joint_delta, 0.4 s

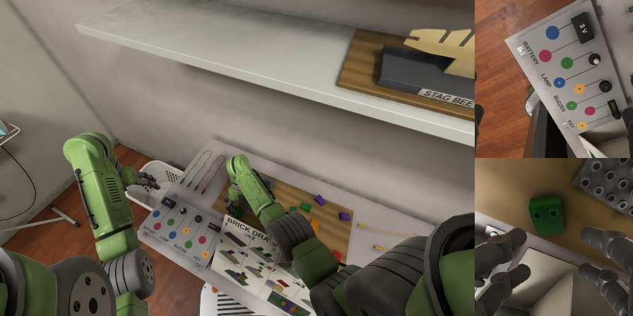R joints -22 -1 50 31 146 117 -109, 418 -31 69, -28 -1 -96, 3 -100 0, 44, tips 19 -30 146, 18 30 147, -18 30 147, -18 -30 146. L joints 23 -33 87 61 116 153 -145, 410 338 282, 0 0 -100, 54 -84 0, 126, tips 18 74 147, 18 -74 147, -18 -74 147, -18 74 147. Torso joints 824. Base. Camera 106 -2 901, 58 -3 -81, -5 -100 0

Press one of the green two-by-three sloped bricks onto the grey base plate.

R483518479482500487470501t500500500i500501500m500500500r500500499 B500500500
